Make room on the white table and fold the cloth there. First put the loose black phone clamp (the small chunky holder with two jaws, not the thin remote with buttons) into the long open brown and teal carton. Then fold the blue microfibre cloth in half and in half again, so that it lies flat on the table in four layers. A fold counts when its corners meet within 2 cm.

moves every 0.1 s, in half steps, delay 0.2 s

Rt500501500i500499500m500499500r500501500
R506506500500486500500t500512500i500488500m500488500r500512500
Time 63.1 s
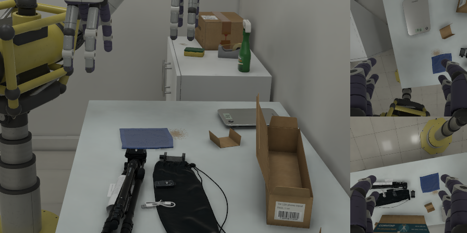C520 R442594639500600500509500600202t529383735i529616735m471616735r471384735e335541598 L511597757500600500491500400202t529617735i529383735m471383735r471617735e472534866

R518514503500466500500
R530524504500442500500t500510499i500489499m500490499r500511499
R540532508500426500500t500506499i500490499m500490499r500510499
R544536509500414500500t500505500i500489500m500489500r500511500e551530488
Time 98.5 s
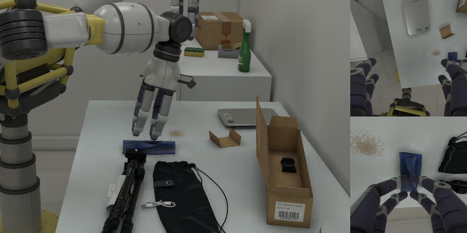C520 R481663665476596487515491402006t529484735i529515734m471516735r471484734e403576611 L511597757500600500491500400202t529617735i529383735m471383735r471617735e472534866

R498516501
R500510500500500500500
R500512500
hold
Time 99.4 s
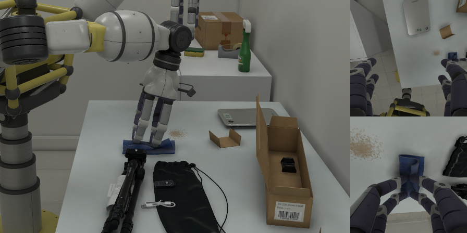C520 R481669665476596488514491401005t529485734i529516734m471516735r471484734e403579610 L511597757500600500491500400202t529617735i529383735m471383735r471617735e472535866

R502504493502500501500t501491501i500510501m500505500r500495500
R500504494502500501500t501491501i500511501
R500506492t500490501i500512501m500504500r500496500
R500504494502500501500t500491502i500511502r500497500
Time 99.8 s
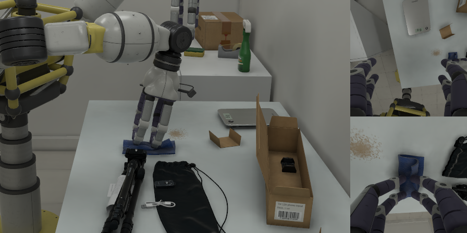C520 R481669664476596489514492401013t530480734i529518734m471521735r471479734e403580609 L511597757500600500491500400202t529617735i529383735m471383735r471617735e472535866

R502504493t500490502i500513502m500505500r500495500
Rt500491502i500511502
R500506494t500491502i500509501m500505500r500495500
R501504496i500503501m500503500r500497500
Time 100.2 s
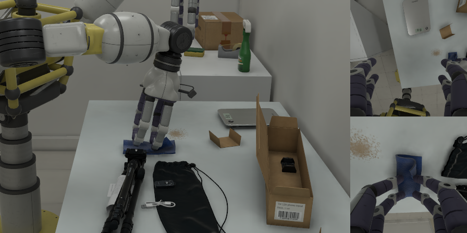C520 R482669662476597491514494401035t530471734i529532735m471526735r471474734e402581607 L511597757500600500491500400202t529617735i529383735m471383735r471617735e472535866

R501504496496500501500t500491502i500498500m500504500r500496500
R499504496494500502500i500496499
R499504498492500500500t500494501i500496499
R499504498t500496501
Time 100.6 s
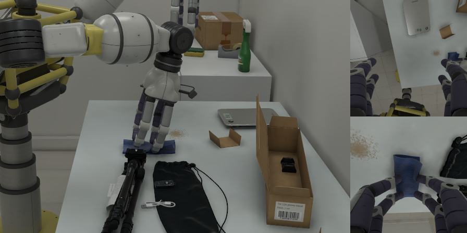C520 R482668661476597490514494401044t530466735i529535735m471530735r471470734e402581608 L511597757500600500491500400202t529617735i529383735m471383735r471617735e472535866

Rt500502499i500497499m500496499r500503499
Rt500507499i500492498m500491498r500508498
Rt500511497i500487496m500486496r500513496
Rt500510497i500487496m500487496r500513496
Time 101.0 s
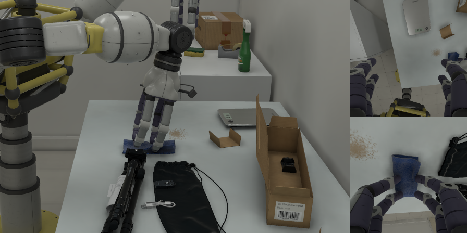C520 R482668661476596488514491401041t529465734i529531734m471530734r471470734e402580608 L511597757500600500491500400202t529617735i529383735m471383735r471617735e472535866

Rt500506499i500493498m500493498r500507498
Rt500501501i500500501m500500501r500500501
Ri500503502m500503502r500497502
Rt500498501i500504502m500504502r500496502
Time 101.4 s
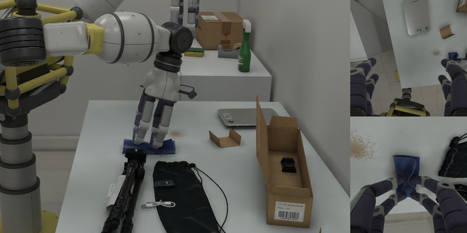C520 R482669661476596488514491401018t529476731i529519730m471516730r471483730e402580608 L511597757500600500491500400202t529617735i529383735m471383735r471617735e472535866

Ri500503502r500497502
Rt500498501m500502501
Ri500502501m500502501r500498501
Rt500498502m500502501
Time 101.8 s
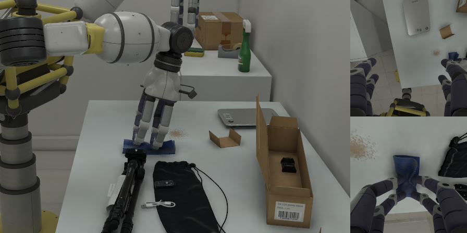C520 R482669661476596487514491401022t529475732i529523733m471520733r471479733e403580608 L511597757500600500491500400202t529617735i529383735m471383735r471617735e472535866

Rm500502501
Rt500497501i500502500r500498500
R499502496t500495501i500504501m500505501r500495501
R500504494502500501500t500491501i500509501m500511501r500490501
R500504492t500489501i500511501m500514501r500487501
R500504492t500490501m500510500
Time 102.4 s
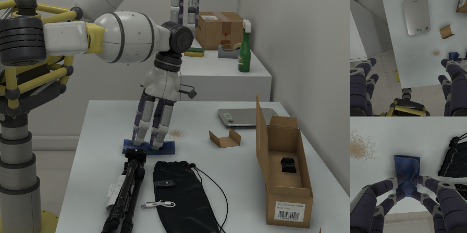C520 R482668660476596487514491401028t529473734i529527734m471525734r471474734e402580608 L511597757500600500491500400202t529617735i529383735m471383735r471617735e472535866

R500502494t500488501i500507500m500508500r500492500
R500502494498500501500t500486502i500507500m500507500r500493500
R500502494t500487501
R500502494496500501500t500488501i500506500m500506500r500494500
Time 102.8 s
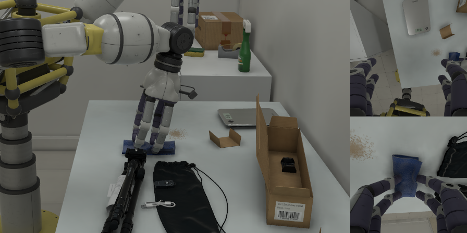C520 R482668659476596489514492401051t529462734i529538735m471538735r471462735e402581607 L511597757500600500491500400202t529617735i529383735m471383735r471617735e472535866

R500502494t500490501
R499494496497500497500
R497476497506500490500
R499460496515504486500t500499500i500498499m500498499r500502499e455486465
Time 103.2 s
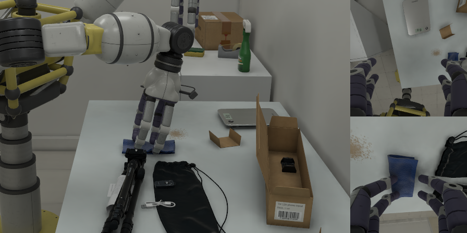C520 R482668658476596488514491401068t529451734i529545735m471545735r471455735e401580607 L511597757500600500491500400202t529617735i529383735m471383735r471617735e472535866

R507456496516516483500t500507499i500491498m500491498r500509498
R513468501511534487500t500509500i500491500m500491500r500508500
R518482505502552491500t500512500i500491501m500491501r500510501
R522490506496564495500t500512500i500497501m500497501r500503501
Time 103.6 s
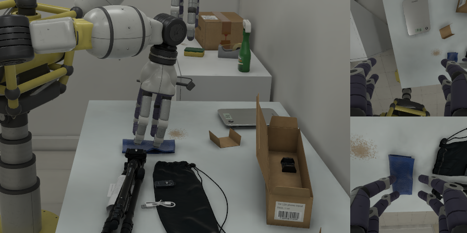C520 R483662657484599495509497400067t529450735i529542734m471542734r471458734e395578602 L511597757500600500491500400202t529617735i529383735m471383735r471617735e472534866

R525492508495570495500t500505500i500497500m500497500r500504500e505478517
R527494507495570495500t500505500e505476519
R527496507495570495500t500504499i500493498m500492498r500507498e505476519
R525496508495568495500t500502500i500499500m500499500r500501500e505476519
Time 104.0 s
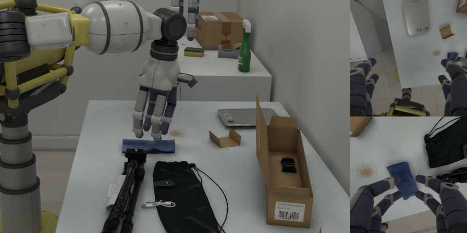C520 R488659659489599500461496408045t529464735i529534735m471534735r471466735e394574604 L511597757500600500491500400202t529617735i529383735m471383735r471617735e472535866

R525496508493570496500t500501500
R525496508493568496500
R527496509495568495500m500501500
R525496508495566495500
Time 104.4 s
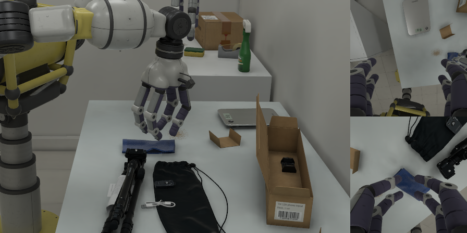C520 R493658661491600501421493439040t529467734i529532734m471532735r471468734e396569609 L511597757500600500491500400202t529617735i529383735m471383735r471617735e472535866

R522496506495564495500e504474524
R521496507495552495500
R514496505496534495500
R506500500497516497500
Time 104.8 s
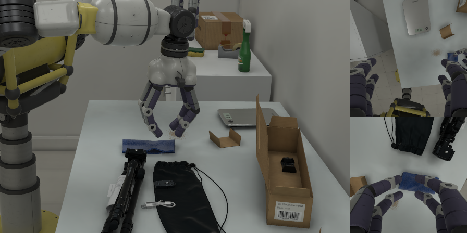C520 R499657662493600500402493482040t529467734i529532735m471533734r471468734e397565614 L511597757500600500491500400202t529617735i529383735m471383735r471617735e472535866

hold
R501498502
hold
R500500500
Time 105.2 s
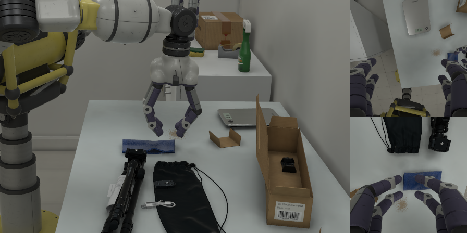C520 R500657663495600499400495493040t529467734i529532735m471533734r471468734e397564614 L511597757500600500491500400202t529617735i529383735m471383735r471617735e472535866

R499510502
R498534507
R496556509500498500500
R498560507
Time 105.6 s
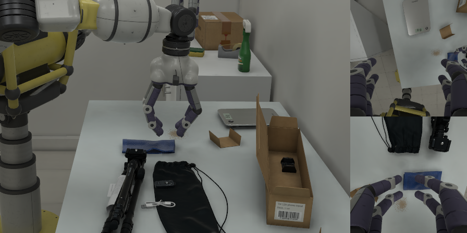C520 R500657663495600499400495493040t529467734i529532735m471533734r471468734e397564614 L511597757500600500491500400202t529617735i529383735m471383735r471617735e472535866

R497548505
R501534502502500499500
R500526500
hold
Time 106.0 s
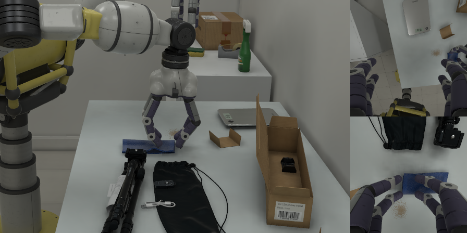C520 R499668664495600499400495492040t529467734i529532735m471533734r471468734e399568613 L511597757500600500491500400202t529617735i529383735m471383735r471617735e472535866

hold
R500504500
hold
hold
